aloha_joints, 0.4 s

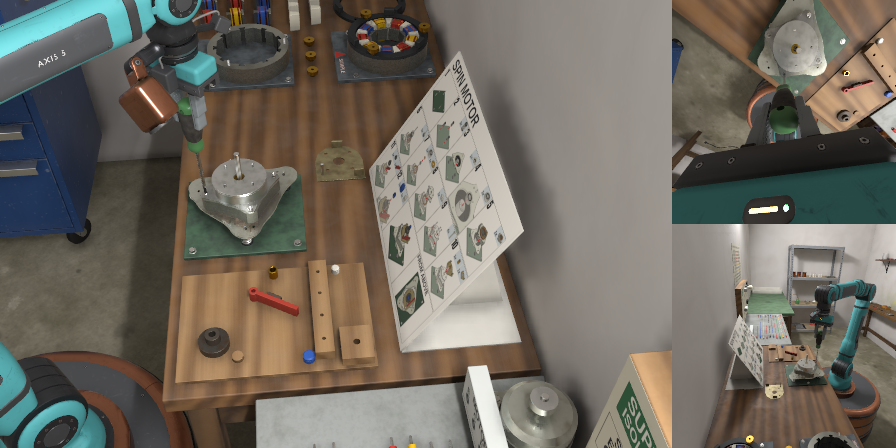R joints -18 -18 108 0 90 167, 452 124 1044, 0 0 -100, 50 -86 0, 31. Camera 233 -841 1801, 30 62 -73, 89 -46 -1
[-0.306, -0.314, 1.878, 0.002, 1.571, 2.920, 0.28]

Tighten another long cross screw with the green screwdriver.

[-0.302, -0.312, 1.864, 0.002, 1.585, 2.132, 0.20]
